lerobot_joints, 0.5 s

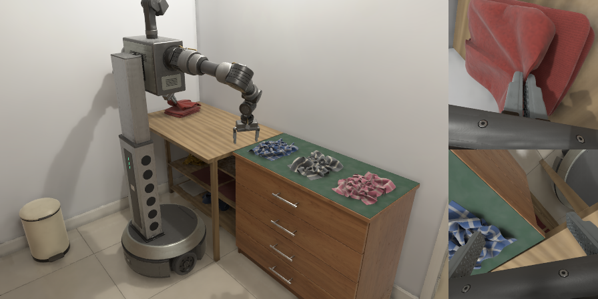R joints 61 86 -97 119 -48 -12 53, 310 -469 918, 10 18 -98, -88 47 0, 110. L joints 0 66 -26 109 -31 -45 -171, 459 501 893, 56 15 -81, -79 -22 -58, 4. Torso joints 867. Base. Camera -889 -1782 1670, 57 71 -41, 78 -63 -2
{"right_j1.pos": 60.7, "right_j2.pos": 85.8, "right_j3.pos": -96.9, "right_j4.pos": 119.0, "right_j5.pos": -48.3, "right_j6.pos": -11.8, "right_j7.pos": 53.2, "right_grip.pos": 100, "left_j1.pos": 0.3, "left_j2.pos": 65.8, "left_j3.pos": -26.4, "left_j4.pos": 109.2, "left_j5.pos": -31.4, "left_j6.pos": -45.4, "left_j7.pos": -171.4, "left_grip.pos": 4, "t1.pos": 866.6, "forward.pos": 0.0, "left.pos": 0.0, "turn_left.pos": 0.0}

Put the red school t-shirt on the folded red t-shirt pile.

{"right_j1.pos": 60.8, "right_j2.pos": 86.0, "right_j3.pos": -96.8, "right_j4.pos": 119.2, "right_j5.pos": -48.5, "right_j6.pos": -11.7, "right_j7.pos": 53.3, "right_grip.pos": 100, "left_j1.pos": 25.5, "left_j2.pos": 73.4, "left_j3.pos": -76.9, "left_j4.pos": 109.4, "left_j5.pos": 1.3, "left_j6.pos": -45.2, "left_j7.pos": -172.4, "left_grip.pos": 2, "t1.pos": 865.1, "forward.pos": 0.0, "left.pos": 0.0, "turn_left.pos": 0.0}
